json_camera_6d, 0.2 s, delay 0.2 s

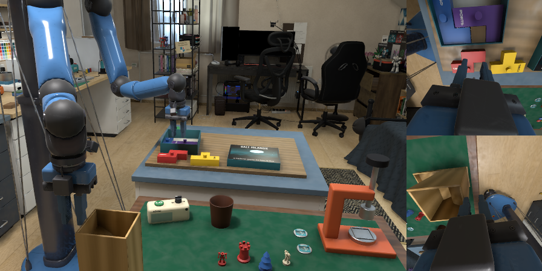R -280 176 732, -5 94 35, -100 -6 2, 22. L -105 -7 1435, 1 91 41, 95 12 -28, 32. Base. Camera 592, 2 -94 -33
{"right": {"position": [-0.280, 0.176, 0.732], "rotation": [-0.037, 0.345, -0.938, -0.998, -0.063, 0.016], "gripper": 0.022}, "left": {"position": [-0.105, -0.007, 1.435], "rotation": [0.301, -0.393, 0.869, 0.953, 0.118, -0.277], "gripper": 0.032}, "base": [0.000, 0.000, 0.000]}

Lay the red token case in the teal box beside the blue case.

{"right": {"position": [-0.276, 0.180, 0.731], "rotation": [-0.035, 0.342, -0.939, -0.998, -0.057, 0.016], "gripper": 0.024}, "left": {"position": [-0.125, 0.031, 1.400], "rotation": [0.091, -0.327, 0.941, 0.996, 0.049, -0.080], "gripper": 0.032}, "base": [0.000, 0.000, 0.000]}
